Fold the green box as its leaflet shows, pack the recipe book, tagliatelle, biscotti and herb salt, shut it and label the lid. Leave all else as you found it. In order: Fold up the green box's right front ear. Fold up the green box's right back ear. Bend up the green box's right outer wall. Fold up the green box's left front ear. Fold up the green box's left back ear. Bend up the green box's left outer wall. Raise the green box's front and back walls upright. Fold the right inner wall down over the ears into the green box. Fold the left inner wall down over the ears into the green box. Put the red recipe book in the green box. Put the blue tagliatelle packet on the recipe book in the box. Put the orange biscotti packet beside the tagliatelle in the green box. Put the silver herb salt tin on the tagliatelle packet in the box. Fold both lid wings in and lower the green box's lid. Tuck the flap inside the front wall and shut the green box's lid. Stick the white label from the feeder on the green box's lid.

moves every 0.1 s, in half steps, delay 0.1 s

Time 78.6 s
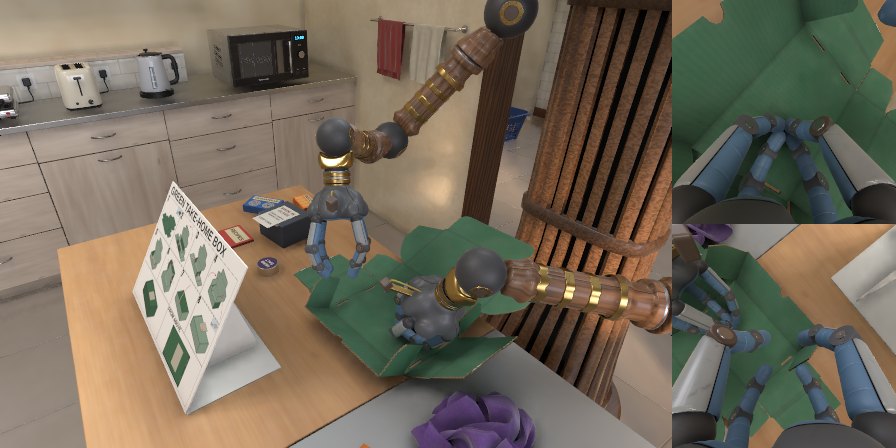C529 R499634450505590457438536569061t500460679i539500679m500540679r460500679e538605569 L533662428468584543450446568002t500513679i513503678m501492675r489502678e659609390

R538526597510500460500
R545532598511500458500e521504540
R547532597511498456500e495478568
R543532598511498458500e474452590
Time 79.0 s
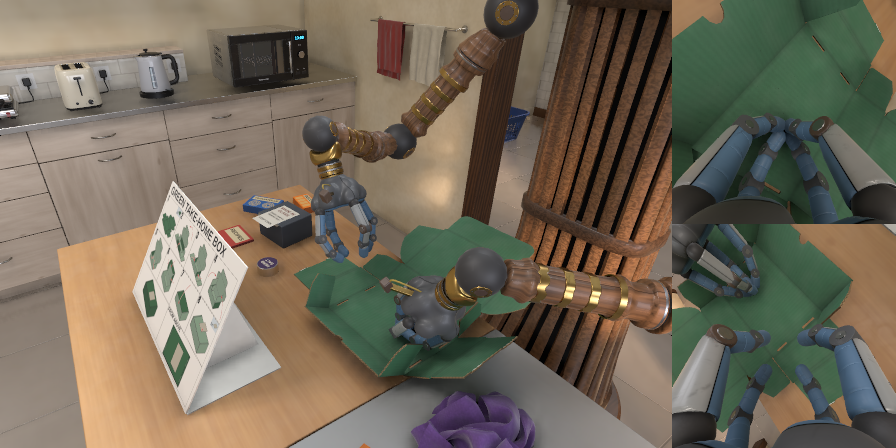C529 R509639474533586462452550572060t500460679i539500679m500539678r460500679e546607583 L533662428468584543450446568002t500513679i513503678m501492675r489502678e659609390

R542536594512500460500e474448588
R539546577510500466500e498474556 Lr504493499
R536556550506500476500e523506523
R533562524502500485500e532520504
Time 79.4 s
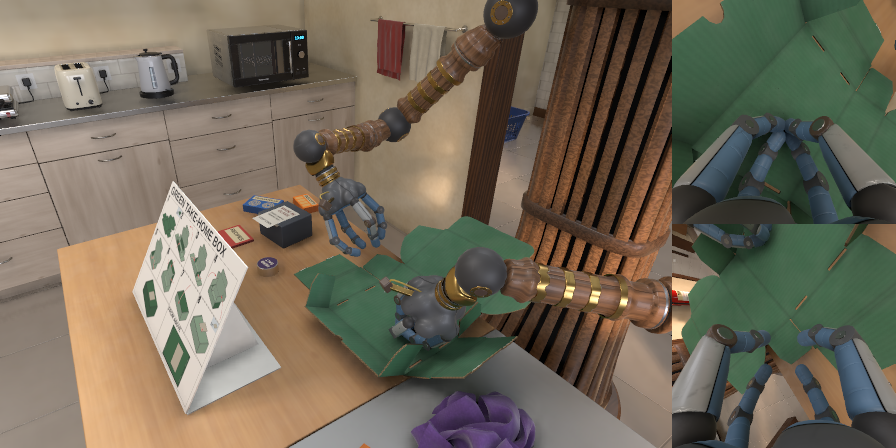C529 R517647491553578467465555576060t500460679i540500679m500539678r460500679e544601596 L533662429468584543450446568002t500513679i513503678m501492675r489502678e659609390

R530556504500500492500e530522496
R528532482499500498500e518516489 Lm500498502
R524510473e505510488
R515502479m501501501
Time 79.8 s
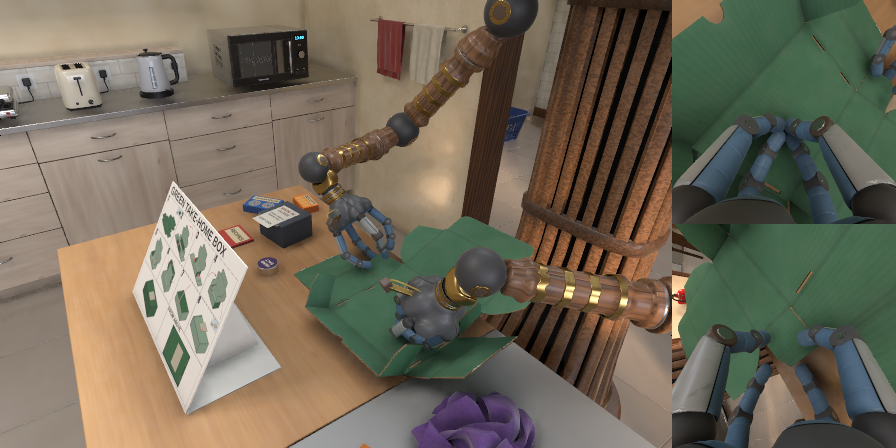C529 R525657492558574467469558576059t500460679i539500679m499539678r460500679e551606595 L533662429468584543450446568002t500513679i513503678m501492675r489502678e659609390

hold
Ri501500501
Rm502502501 Lm500497501
R501496498
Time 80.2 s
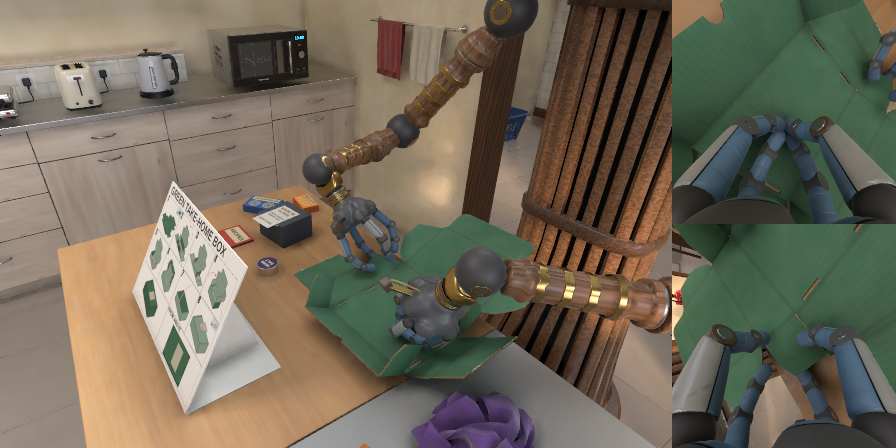C529 R526657491558575467469557576059t500460679i539500678m499539678r460500679e551606594 L533662428468584543450446568001t500513679i513503678m501492675r489502678e659609390

R497476488m503502502
R492458477m502501501 Li496495499
R495450464505498505500m500499500
R502450454510496508500
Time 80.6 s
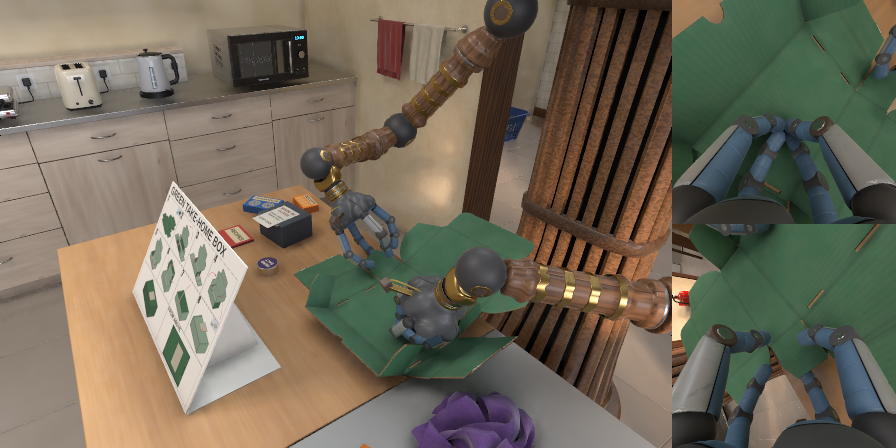C529 R525651487558575468469557576062t500460679i540500679m501542680r460500679e548605593 L533662429468584543450446568002t500513679i513503678m501491674r489502678e659609390

R513458447515494510500e442470462
R524468442518492512500m499497498e440468454
R532480440518490514500m499497498
R538492442521490515500m499497498
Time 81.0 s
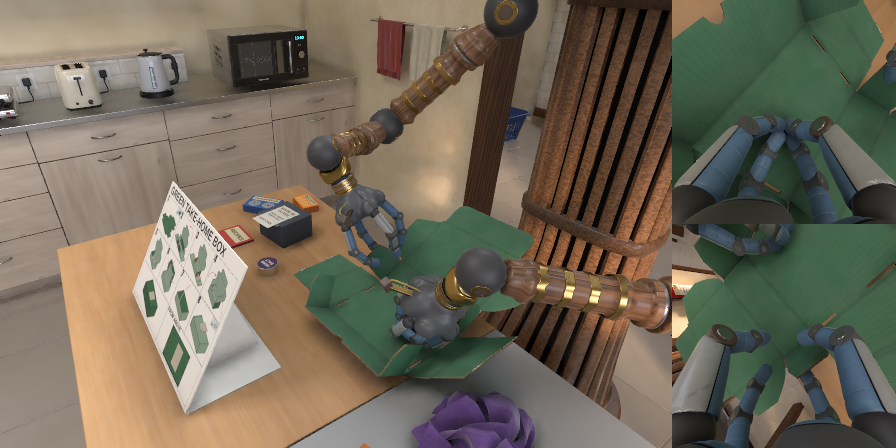C529 R528643476552583481460544580061t500460679i540500679m501541679r460500679e536599584 L533662428468584543450446568002t500513679i513503678m501491675r489502678e659609390

R539504446521492515500m499497499
R539510452516494514500
R537518461513494511500m499497499e480490449
R530520473510494508500e485492459
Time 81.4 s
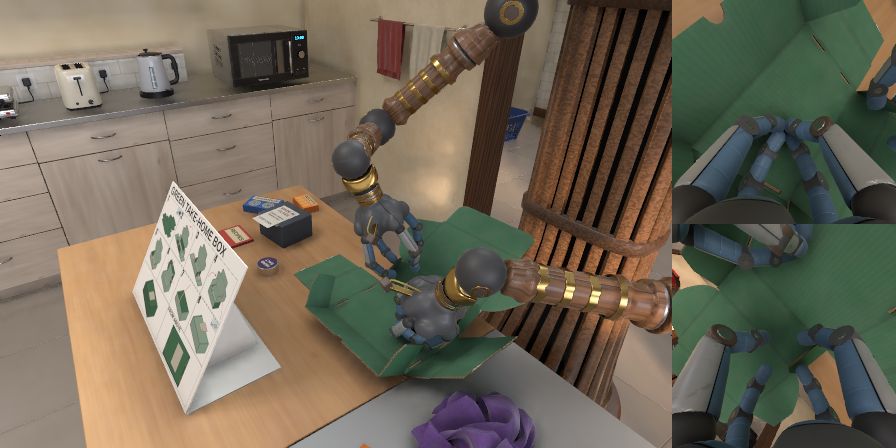C529 R537644465543590497451526583060t500460679i540500679m500540679r460500679e528595570 L533662428468584543450446568002t500513679i513503678m501491674r489502678e659609390

R515512486
Lm499498502
Rm501499500
R501500502
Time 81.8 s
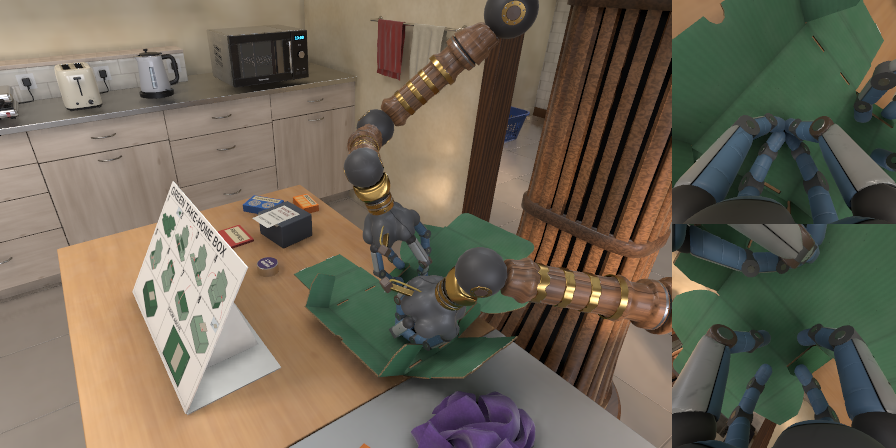C529 R540647463541591501448522583059t500460679i540500679m499539678r460500679e526594564 L533662428468584543450446568002t500513679i513503678m501491675r489502678e659609390

R497496503t500504500i496500500m501498501r503500500
R483482513495502497500t500506500i494500500m501497501r505500500
R467466525490504494500t500506500m501496501e484476540
R457456534490506492500t500505500i495500500m501500500r505500500e472460551
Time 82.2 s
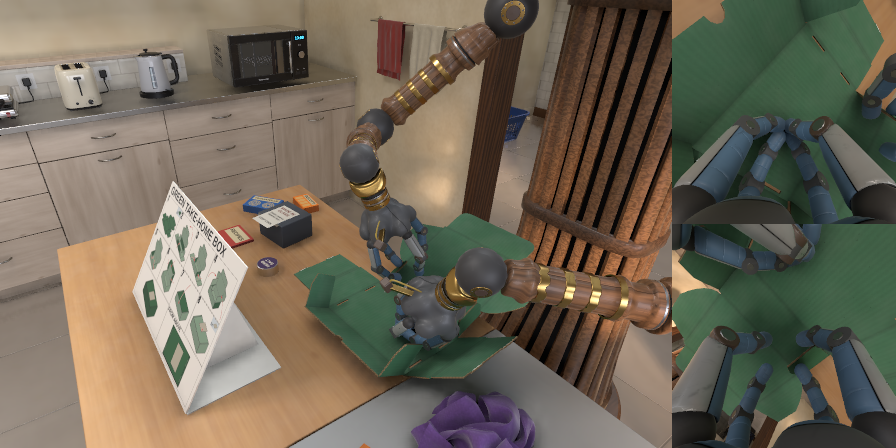C529 R537644464542591498449525583053t500465679i536500679m500537679r463500679e526594566 L533662428468584543450446568002t500513679i513503678m501492675r489503678e659609390

R450452536490506492500t500504498i494500498m500495498r505500498e482468548
R440460541486504495500t500507497i490500496m500489496r510500496e498482548
R431474543485502500500t500507497i489500496m500488496r510500496
R422500548485502506500t500506498i491500497m500490497r508500497
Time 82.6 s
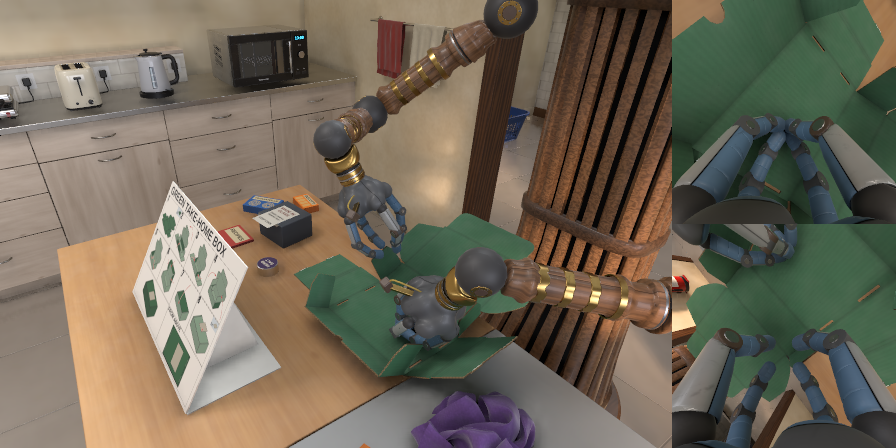C529 R523634473545588487453536581036t500473677i526500676m500528676r473500676e523587581 L533662428468584543450446568002t500513679i513503678m501492675r489502678e659609390

R416524549482502511500t500497501i504500502m500504502r495500502
R413534548483502513500t500494503i509500504m500506504r493500504e524504550 Li497494498
R413534548483500515500e520502544
R413532548483500515500e521504540
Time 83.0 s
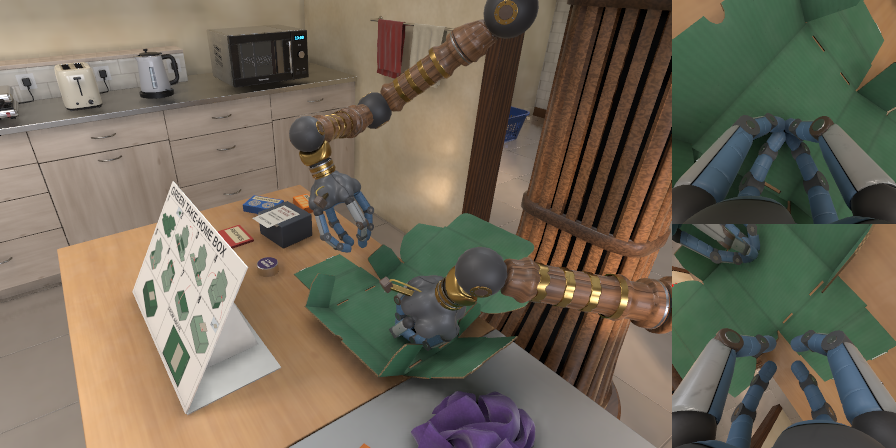C529 R506639482538589475451542577041t500470678i529500678m500530678r469500678e527588589 L533662428468584543450446568002t500513679i513503678m501492675r489502678e659609390

R417530547483502515500t500499500e524506535
R428526540485502514500e527514522
R444522531489502511500e523518508
R471512516e513512503
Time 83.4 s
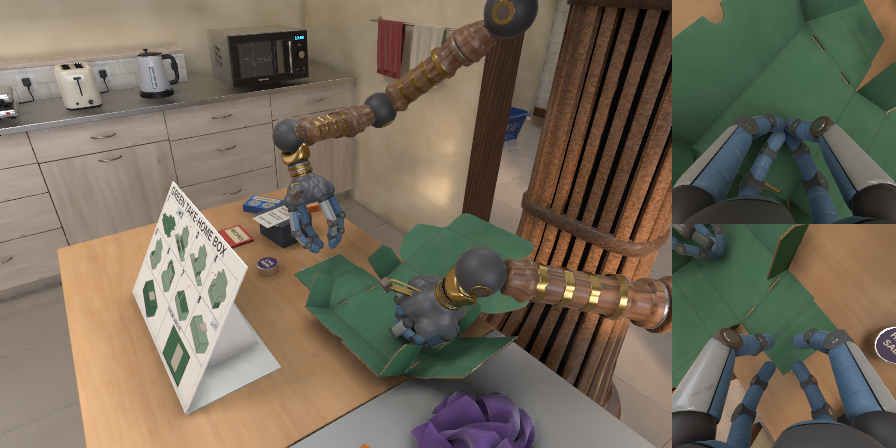C529 R486646492529588463447547571044t500468679i532500679m500531679r468500679e533591597 L533662428468584543450447568002t500513679i513503678m501492675r489502678e659609390

hold
R502500499501500502500
hold
hold
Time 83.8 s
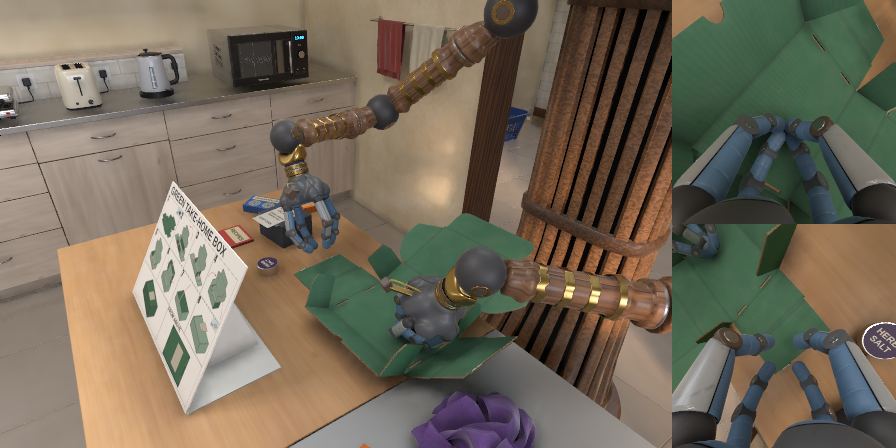C529 R485647493528588462447547571044t500468679i532500679m500531679r468500679e534592597 L533662428468584543450446568002t500513679i513503678m501492675r489502678e659609390

hold
hold
R501498498
R501498496
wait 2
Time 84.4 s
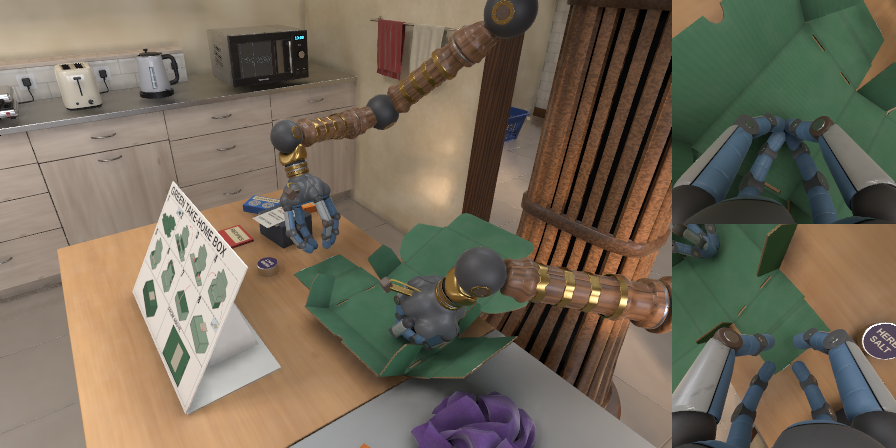C529 R485647492528588462447547571044t500468679i532500679m500531679r468500679e534592597 L533662428468584543450447568002t500513679i513503678m501492675r489502678e659609390

hold
R499522502
R497544505 Li496495499
R499550504
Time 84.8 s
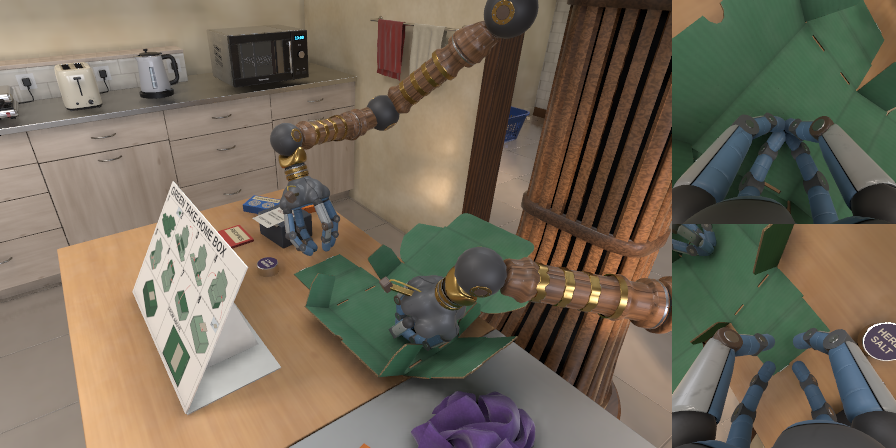C529 R485650493528588463447547571044t500468679i532500679m500531679r468500679e534592597 L533662428468584543450446568002t500513679i513503678m501492675r489502678e659609390

R501546502e507510494
R501534498 Lm500498501
R505520495
R508508490
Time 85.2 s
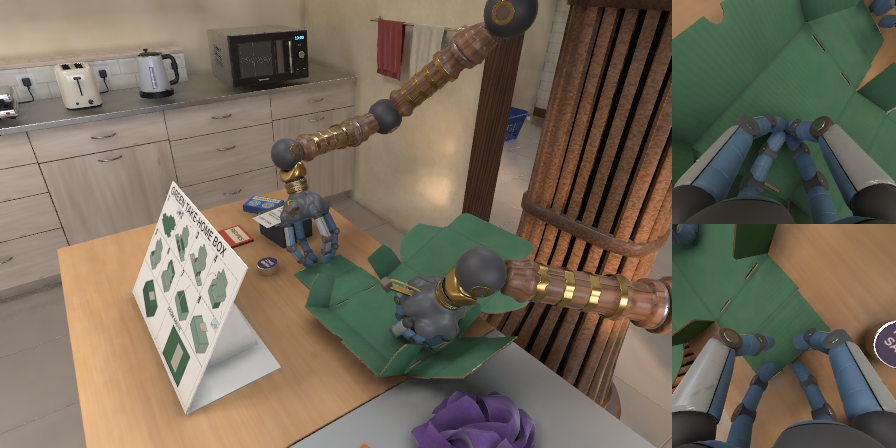C529 R485659492528588462447547571042t500468679i532500679m500530679r468500679e536595595 L533662428468584543450446568002t500513679i513503678m501492675r489502678e659609390

R509504487m500502500
R508502490
Rm500503501
hold
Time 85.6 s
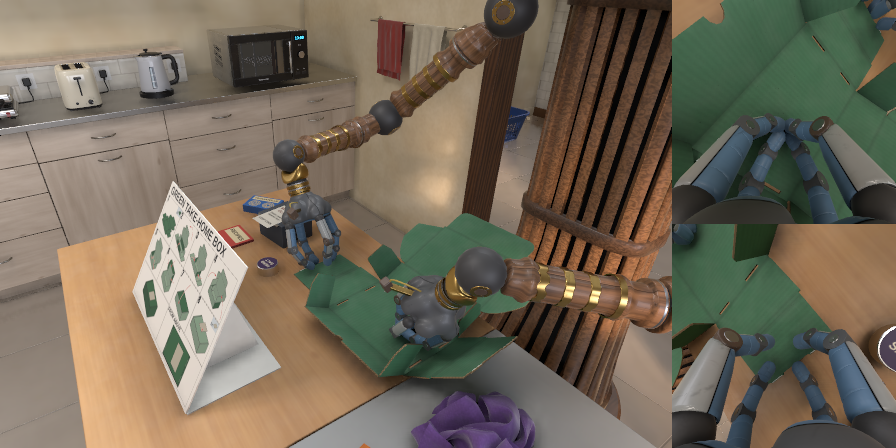C529 R486659491527589463447546571043t500468679i532500679m500531678r468500679e537595595 L533662428468584543450446568002t500513679i513503678m501492675r489502678e659609390

hold
R508492492497500497500 Lm500498501
R510480489493500496500
R510468489487500491500 Li496494498
R511460487484500488500m500494499
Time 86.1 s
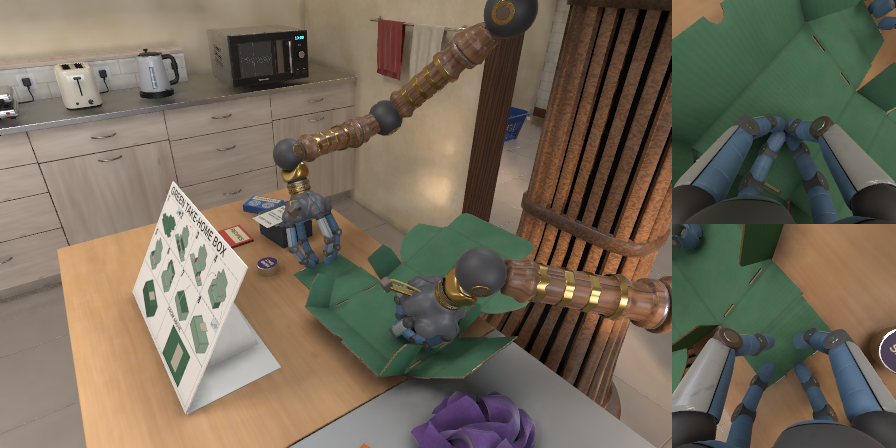C529 R486657491528588461447548570050t500468679i532500679m500538681r468500679e537596595 L533662428468584543450446568002t500513679i513503678m501492675r489502678e659609390

R516456481479498485500m500491498e503504497
R522454473475498482500m500485496e505508495 Lr504493499
R530458463475500482500m500479494e509514487
R539462450477500483500m500473492
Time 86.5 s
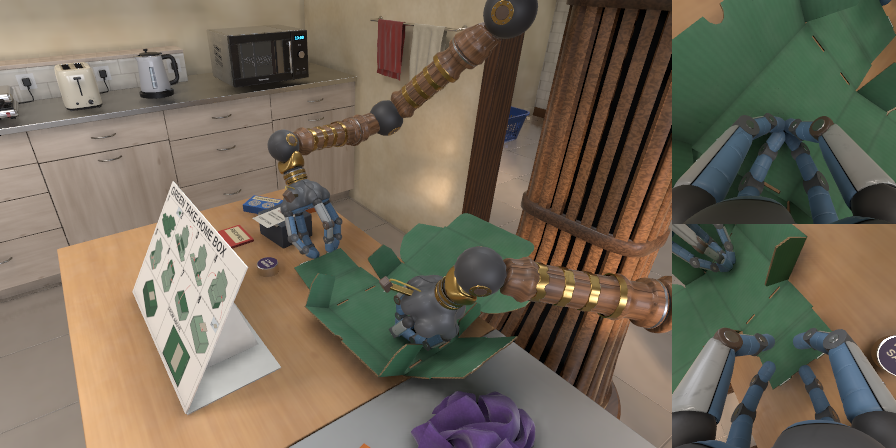C529 R488647489536579451453561563062t500468679i532500679m500550684r468500679e538596595 L533662429468585543450447568002t500513679i513502678m501491675r489502678e659609390

R541466446482498486500m500471491 Li497496499
R534472456m500482494
R499484502497500497500m500499500 Lm500498502
R470502543500500500500m500508503 Lm500497502
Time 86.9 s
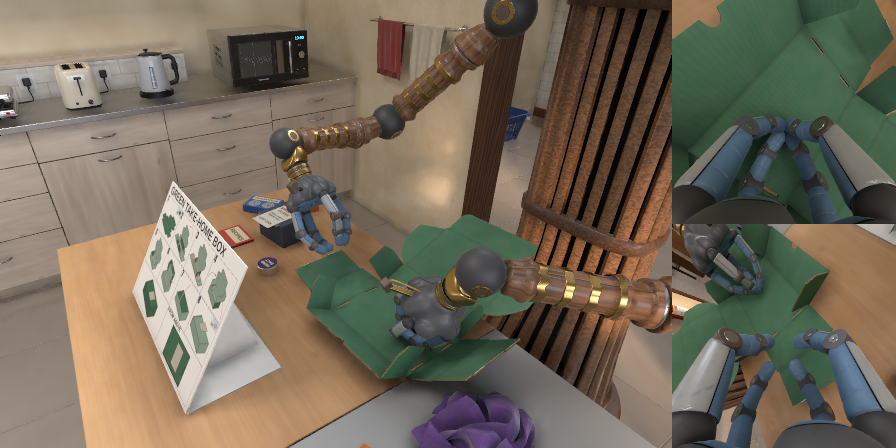C529 R495639479542571444457570557034t500468679i532500679m500522675r468500679e539598592 L533662428468584543450446568002t500513679i512503678m502492674r490502677e659609390

R460522558502500501500m500511504e493486519 Li498495499
R463540555505500503500m500508503e493488514
R472554541505500505500e499496504
R482560525505500503500e501502496 L501524504499500498500
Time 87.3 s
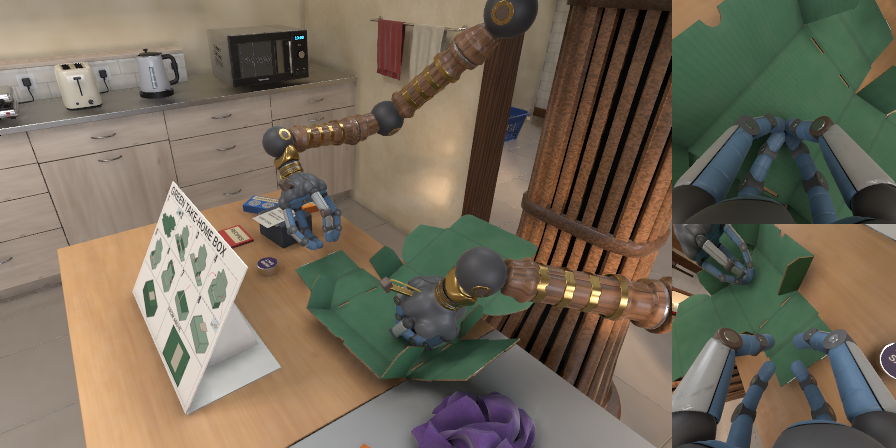C529 R487644490541573445456569558042t500468679i532500679m500530678r468500679e538596596 L533662428468585543450447568002t500513679i513503678m502492674r490502677e659609390

R493558512e502508491 Li498496499
R499548502e503510489
R501526498 L501524504
R501508498
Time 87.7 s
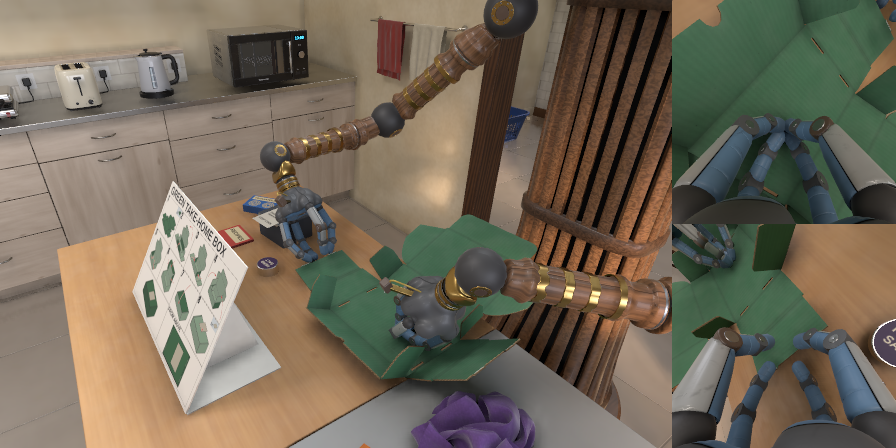C529 R484657494540574446456567559043t500468679i532500679m500531679r468500679e539598594 L533662428468585543449447568002t500513679i513503678m502492674r491502677e659609390

Lm501497501
hold
hold
R510498485 Li497497499m501497502
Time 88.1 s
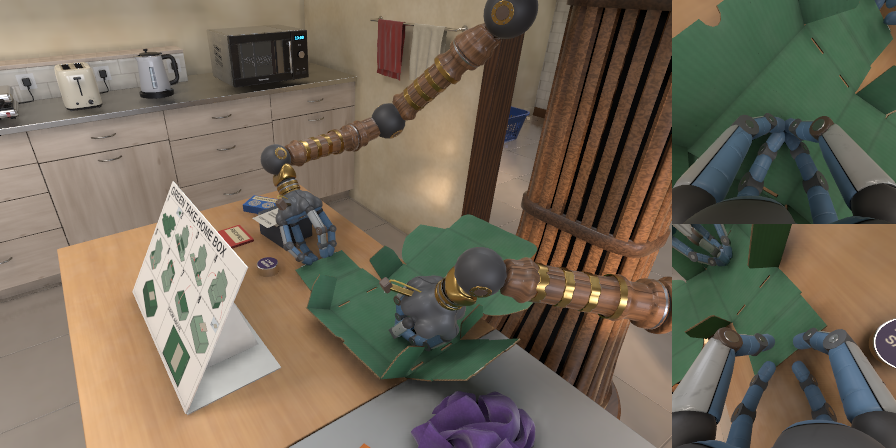C529 R484657494540574446456567560043t500468679i532500679m500531679r468500679e539598594 L533662428468585543449447568002t500513679i513502678m502491674r491502677e659609390

R526500466498500499500
R535500453
R537500451498502499500e511514487
R535490453495502497500
